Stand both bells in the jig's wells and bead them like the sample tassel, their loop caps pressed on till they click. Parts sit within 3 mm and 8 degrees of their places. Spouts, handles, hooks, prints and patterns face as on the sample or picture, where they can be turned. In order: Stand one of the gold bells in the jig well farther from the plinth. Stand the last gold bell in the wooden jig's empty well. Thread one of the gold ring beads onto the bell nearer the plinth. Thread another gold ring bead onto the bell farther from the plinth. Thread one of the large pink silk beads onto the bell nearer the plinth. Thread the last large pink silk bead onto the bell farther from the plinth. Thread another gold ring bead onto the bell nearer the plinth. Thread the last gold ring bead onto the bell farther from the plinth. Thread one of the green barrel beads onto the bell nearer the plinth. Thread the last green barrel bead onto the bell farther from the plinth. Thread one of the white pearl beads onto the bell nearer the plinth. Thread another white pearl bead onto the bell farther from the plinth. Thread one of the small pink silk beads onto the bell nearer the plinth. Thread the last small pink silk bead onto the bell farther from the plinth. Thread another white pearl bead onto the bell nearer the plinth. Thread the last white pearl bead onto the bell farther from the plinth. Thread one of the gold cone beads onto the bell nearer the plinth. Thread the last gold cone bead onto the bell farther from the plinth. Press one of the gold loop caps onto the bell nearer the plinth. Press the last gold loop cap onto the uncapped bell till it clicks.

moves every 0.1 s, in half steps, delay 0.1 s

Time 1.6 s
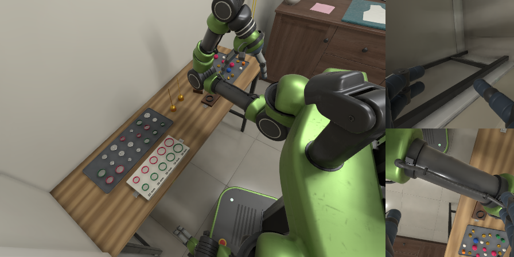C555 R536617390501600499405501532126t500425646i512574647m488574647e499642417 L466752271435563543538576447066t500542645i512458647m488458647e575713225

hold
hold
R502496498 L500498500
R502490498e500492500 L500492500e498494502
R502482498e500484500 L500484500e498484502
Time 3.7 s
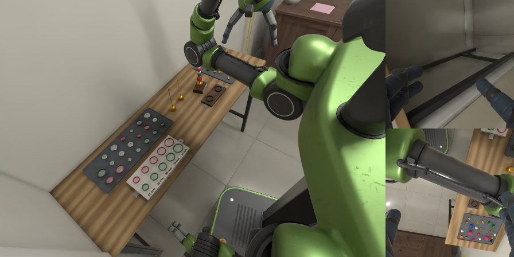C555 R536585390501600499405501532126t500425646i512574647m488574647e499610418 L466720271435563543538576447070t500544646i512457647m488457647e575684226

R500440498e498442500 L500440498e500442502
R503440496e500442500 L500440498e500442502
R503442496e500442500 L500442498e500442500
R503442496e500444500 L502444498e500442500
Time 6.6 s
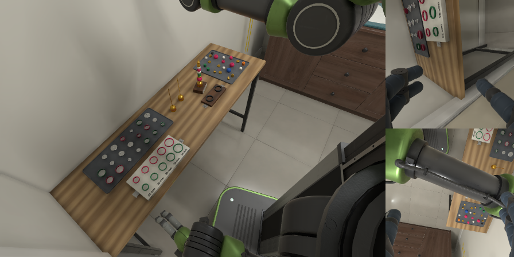C555 R536534390501600499405501532126t500425646i512574647m488574647e499558417 L466669271435563543538576447070t500544646i512457647m488457647e576630225

R482508489459502479500 L491490541490546511500
R472514487442502470500 L489488557486564514500
R466516484431504465500 L490486563481576517500
R464514482425504462500 L492484565479582519500
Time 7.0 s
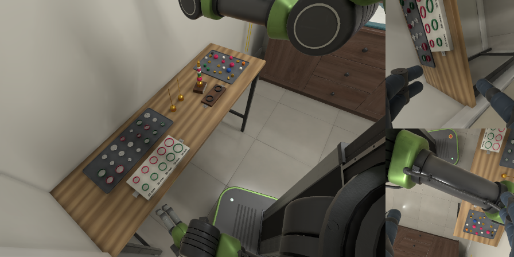C555 R534535388509598483406514531126t500425646i512574647m488574647e500566417 L465668277442562552524575438070t500544646i512457647m488457647e572632226

R462512482423506461500 L494486560479582519500
R460508481423506461500 L497488554476582521500
R458504483423508463500 L498488548474582522500
R454502484423510463500 L499488544474582522500
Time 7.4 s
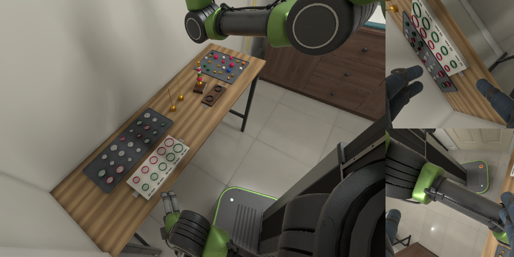C555 R528537385527580446413544521126t500425646i512574647m488574647e504585413 L464666287461564566487568427070t500544646i512457647m488457647e565636227

R449498488423512463500 L500490538472582524500
R445496491423514463500 L497490532470580524500
R440496494423518461500 L496492526468578525500
R438494498425520462500 L493492521467578527500
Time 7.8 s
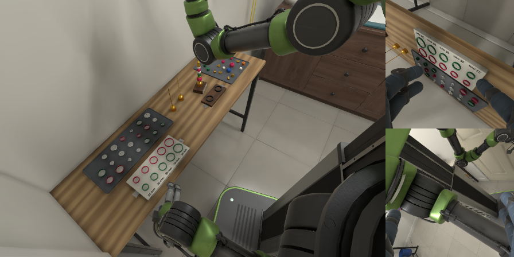C555 R521536383536545418425566503126t500425646i512574647m488574647e509602406 L464665294483571569449553432070t500544646i512457647m488457647e557639229

R433496503425522462500 L489492517465576527500
R428496509427524462500 L486490514465576529500
R421498514427526462500 L480488509463574530500
R416502519429528460500 L475486506463574530500
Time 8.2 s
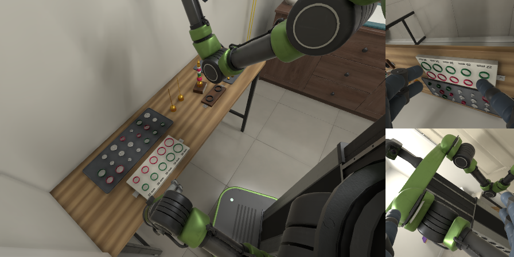C555 R511534383531501405438576481126t500425646i512574647m488574647e517617397 L463664297499581558418533452070t500544646i512457647m488457647e549642232

R413508525430530458500 L469484503460574532500
R408514530432534457500 L467482503460570532500
R405520535434536455500 L468482499465560529500
R403528539437538453500 L474484498472546524500
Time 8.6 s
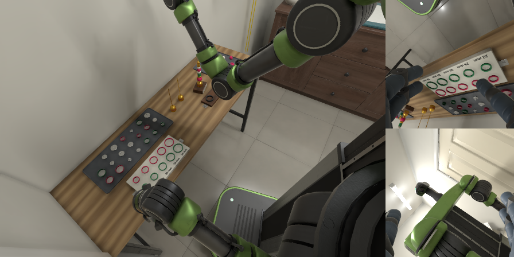C555 R497534387512461409451577460126t500425646i512574647m488574647e525629387 L459662298504592540402511484070t500544646i512457647m488457647e541644236

R402538545439540450500 L482488497483528516500
R399548547441540448500
R401560551446542447500
R403570551448542445500
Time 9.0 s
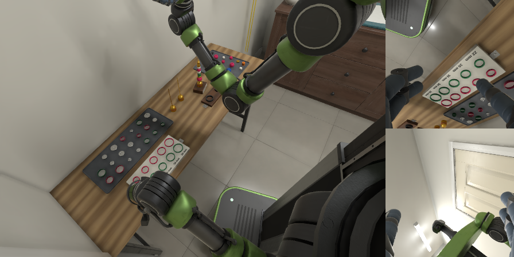C555 R481539394482434427460573444126t500425646i512574647m488574647e535637376 L455660297501596528400500503070t500544646i512457647m488457647e537645238

R406582554453544442500 L502500498
R410592554455544440500 L502500498500500500500
R416604553458542436500
R423616552460542435500
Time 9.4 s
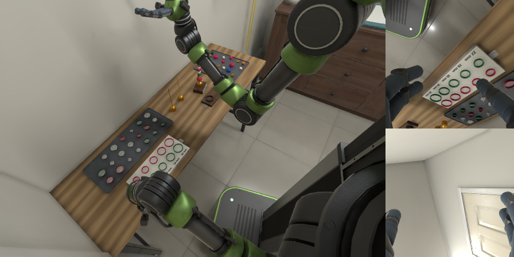C555 R465550403447428454467567434126t500425646i512574647m488574647e544642366 L455660297501596528400500503070t500544646i512457647m488457647e537645238

R434626548462542431500
R444634546467540430500
R455644541469538426500
R468648537474536425500
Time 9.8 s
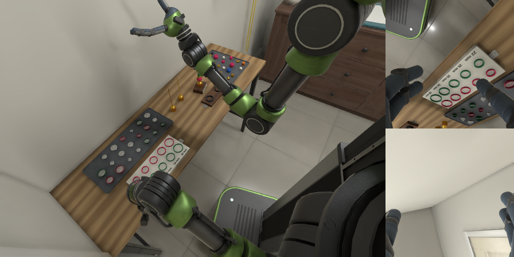C555 R452569412418446482474563426126t500425646i512574647m488574647e554644357 L455660297501596528400500504070t500544646i512457647m488457647e537645238

R481652531476532423500
R494654527478530424500
R507656519478526422500
R520658513480524420500
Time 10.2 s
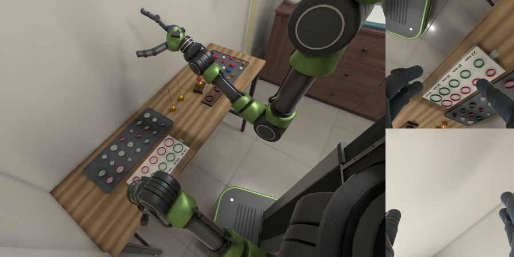C555 R448593418402481504485560422126t500425646i512574647m488574647e561645350 L455660297501596528400500504070t500544646i512457647m488457647e537645238

R536658504481518418500
R549656496483516416500
R564650490483512414500
R575644486483508414500
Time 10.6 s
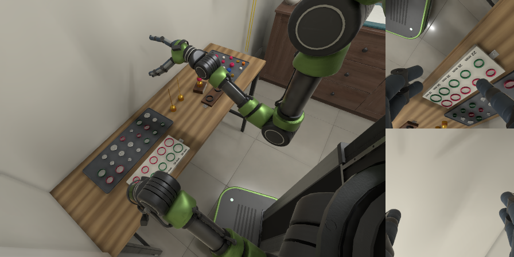C555 R452619421404524515500555416126t500425646i512574647m488574647e567645345 L455660297501596528400500504070t500544646i512457647m488457647e537645238

R588636480483504414500
R599628473481500414500
R611616467481496414500
R619604464479492414500
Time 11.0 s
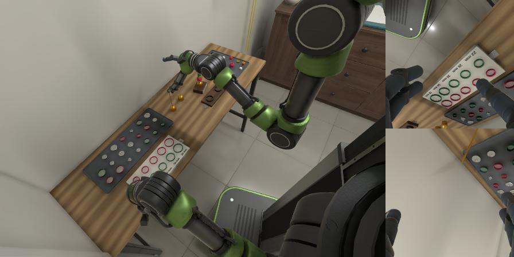C555 R464642418425565515520543412126t500425646i512574647m488574647e570645343 L455660297501596528400500504070t500544646i512457647m488457647e537645238

R628590462477488415500
R632576460475484417500
R617556464477484429500
R596538471481486444500
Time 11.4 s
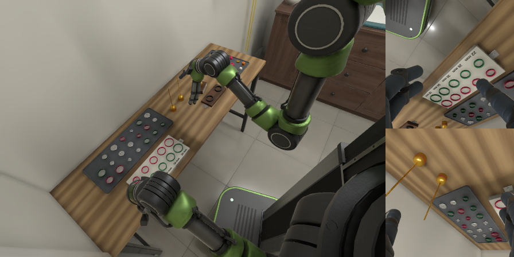C555 R484657412460592503538519410126t500425646i512574647m488574647e571645342 L455660297501596528400500504070t500544646i512457647m488457647e537645238

R562520482488490464500
hold
R515502496
hold
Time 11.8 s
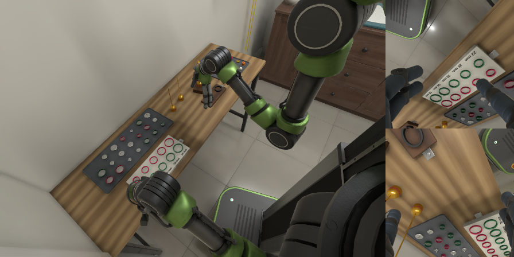C555 R496662408483598493547501412126t500425646i512574647m488574647e569645343 L455660297501596528400500504070t500544646i512457647m488457647e537645238

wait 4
R502498498
L504498499
hold
hold
hold
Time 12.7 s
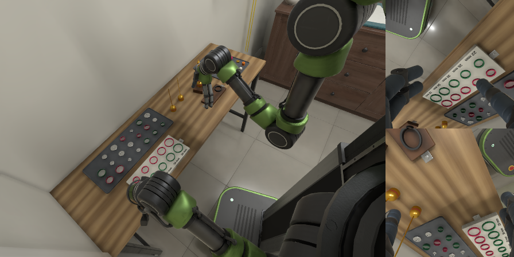C555 R497663408485599492547500412126t500425646i512574647m488574647e569645343 L455660297501596528400500504070t500544646i512457647m488457647e537645238

hold
B500498499
B501492496
B502481491
R504500503 B504470485
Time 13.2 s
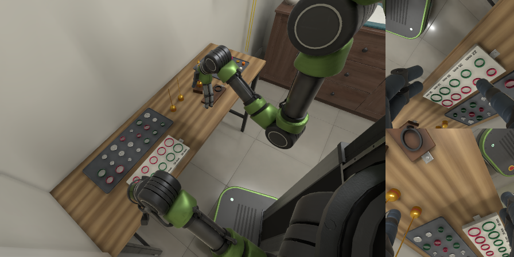C555 R497662409485599493547501411126t500425646i512574647m488574647e569645344 L456660298501596528400500504070t500544646i512457647m488457647e537645239

B505460480
B506451476
R503502505 B506444473
B507439471
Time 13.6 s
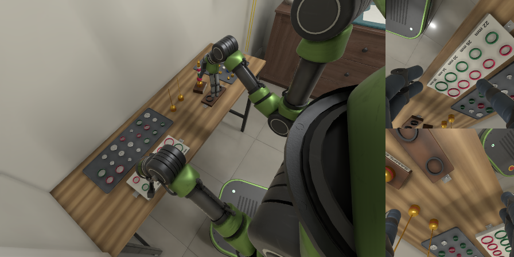C555 R507662428484599493542500409126t500425646i512574647m488574647e576645359 L459660319502596528400500509070t500544646i512457647m488457647e537645256

B507435468
B507433467
B506433467
B506435468
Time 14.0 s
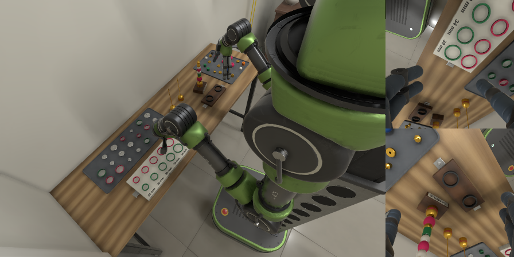C555 R526662458484599495534500406126t500425646i512574647m488574647e588645383 L469660354505596527402500518070t500544646i512457647m488457647e541644284

B506437469
B506442471
B506449475
R499498496500500500500 B505458479
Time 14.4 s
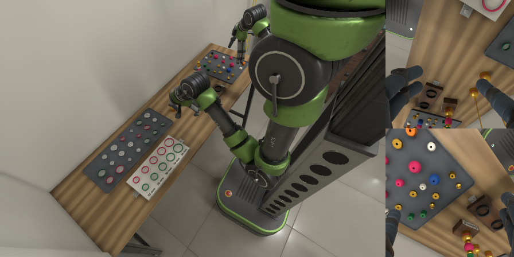C555 R548663487483598496525500403126t500425646i512574647m488574647e603645406 L482660389507596527404500527070t500544646i512457647m488457647e547644311

B504468484
B503478489
B502488494
R499496494
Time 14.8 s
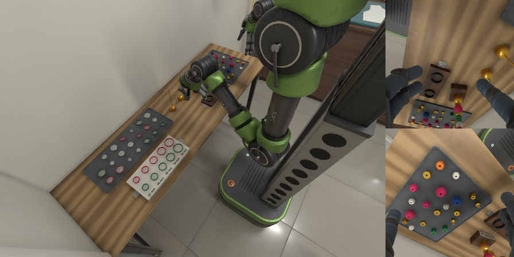C555 R560663502483598496520500402126t500425646i512574647m488574647e611645418 L490660407508596526405500531070t500544646i512457647m488457647e551644326

hold
hold
hold
hold
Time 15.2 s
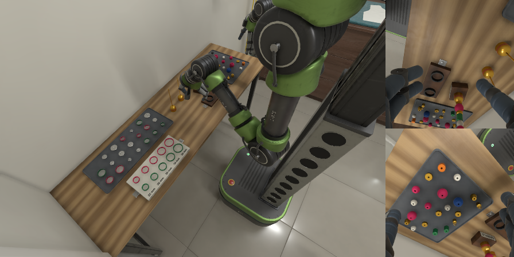C555 R561662502483599497520500402126t500425646i512574647m488574647e612645419 L490660407509596526405500532070t500544646i512457647m488457647e551644327

hold
hold
hold
hold
